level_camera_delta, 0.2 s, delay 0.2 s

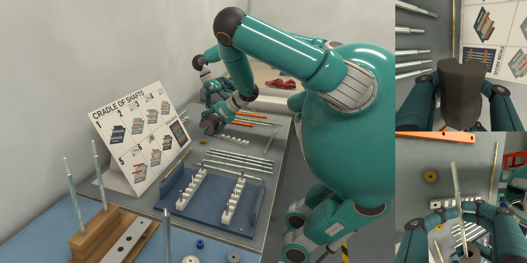R 113 432 1117, 43 88 -22, 80 -48 -36, 3, tips 0 -11 129, 12 7 130, -12 9 131. L 36 447 959, -63 73 25, -67 -68 28, 14, tips 0 17 146, 12 -14 147, -12 -13 147. Base. Camera 554, 0 43 90, 100 -1 0

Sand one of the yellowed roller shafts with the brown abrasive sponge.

R500498500501500503497t500516488i500487493m500483487 L473500433499500497486t500496499i500502499m500503499 B500500500
